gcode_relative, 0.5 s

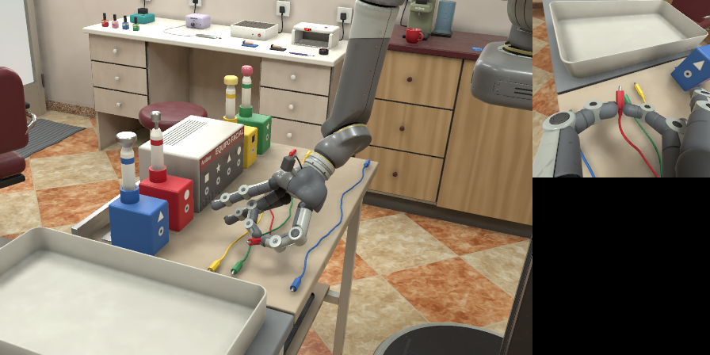R 468 492 68, 35 68 -64, 92 -39 9, 6, tips 0 -17 158, 30 115 165, 0 12 160, -30 112 167. Camera 77 1376 651, 36 -83 -42, -91 -42 5

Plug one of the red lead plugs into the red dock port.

G91 G1 X27.7 Y-29.4 Z11.2 A2.7 B-2.3 C-27.3 S0.0
M100 (thumb) 0.0 2.2 -2.2
M100 (index) 0.0 -4.5 3.5
M100 (middle) 0.0 -3.1 -2.7
M100 (ring) 0.0 -2.1 1.9
